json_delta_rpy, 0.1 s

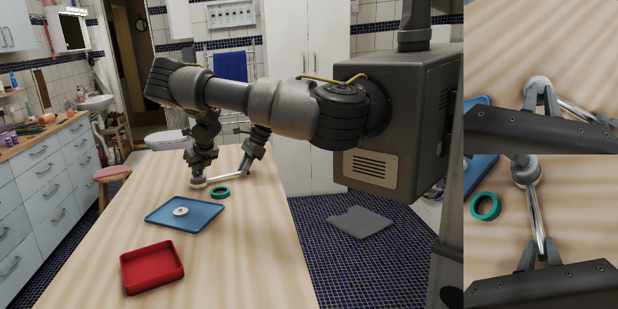R 611 40 18, 22 48 -85, 91 -41 0, 21. L 676 191 55, 53 -6 -85, -11 -99 0, 15. Base. Camera -274 780 506, 74 -58 -34, -65 -76 -10

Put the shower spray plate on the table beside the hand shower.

{"right": {"grip": 0.14}, "left": {"position": {"x": 0.0, "y": 0.0, "z": 6.0}, "grip": 0.10}}
